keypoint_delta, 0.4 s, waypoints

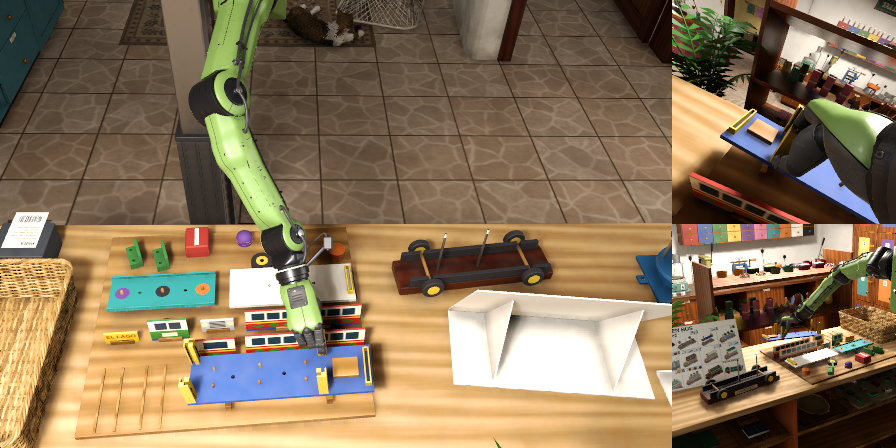R 16 1053 697, 28 94 -17, 10 -21 -97, 5, tips 17 33 124, 16 61 125, 7 45 62, -10 43 56. Base. Camera 1172, 3 72 70, 100 -4 0

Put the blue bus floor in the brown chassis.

R501472501496500492495501502t498512496i502488496m500500501r500499501
